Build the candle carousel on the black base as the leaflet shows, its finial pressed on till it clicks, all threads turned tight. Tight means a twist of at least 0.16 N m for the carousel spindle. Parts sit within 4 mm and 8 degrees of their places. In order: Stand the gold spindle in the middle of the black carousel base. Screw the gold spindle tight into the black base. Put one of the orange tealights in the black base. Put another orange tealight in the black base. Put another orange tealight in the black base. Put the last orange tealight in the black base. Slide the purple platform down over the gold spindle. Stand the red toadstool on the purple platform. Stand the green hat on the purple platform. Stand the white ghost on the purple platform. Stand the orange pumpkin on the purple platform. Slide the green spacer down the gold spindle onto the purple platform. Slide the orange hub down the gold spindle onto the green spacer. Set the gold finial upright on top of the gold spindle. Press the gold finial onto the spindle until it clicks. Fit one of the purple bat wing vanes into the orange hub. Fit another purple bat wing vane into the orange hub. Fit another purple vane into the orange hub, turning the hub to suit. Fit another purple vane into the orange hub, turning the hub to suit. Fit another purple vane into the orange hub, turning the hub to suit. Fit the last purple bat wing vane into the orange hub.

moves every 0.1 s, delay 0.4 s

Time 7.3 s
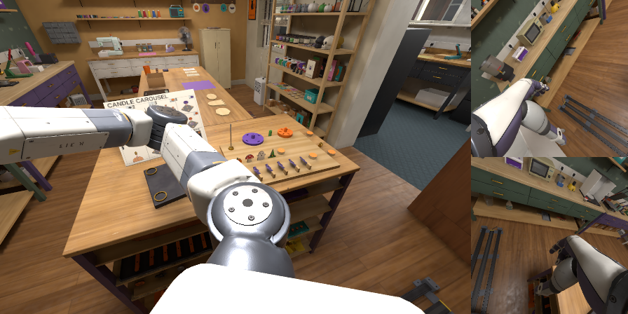C537 R394573283504596472402509518049t515501625i515588626m506544574r490540567l479539560e456560358 L362583175500600500599500484096t515512623i521394624m504394625r487393622l472396602e430580116 E419537

R492468501464508495500t500509500i500487500
R491466507464508495500t500509500i500493500
R490464514464508494500t500510499i500494499
R490462520465508494500t500512499
R490461526465508495500t500507498i501490497r500500499l500500499
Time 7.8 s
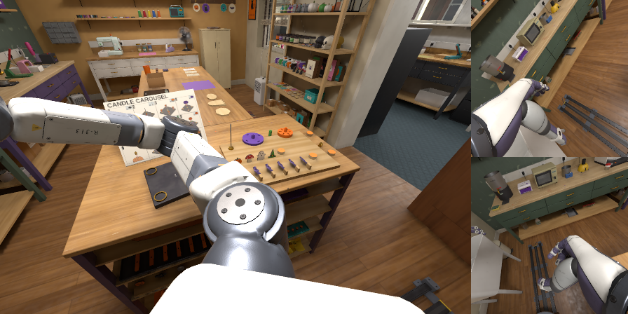C537 R390559276504561421406528516026t515515625i515570626m506544574r490540567l479539560e463568361 L362583175500600500599500484096t515512623i521394624m504394625r487393622l472396602e430580116 E419537

R491461532465508495500t500502500i500499500
R491463538465508495500t500501500i500499500
R492464545464508495500t501514496i502489496m500500498r500500498l501500498
R493466550465508496500t500501500i500500501m500500501r500500501l501500500
R494469554467508496500t501511497i502491497m500500499r500500499l500500499e518509504
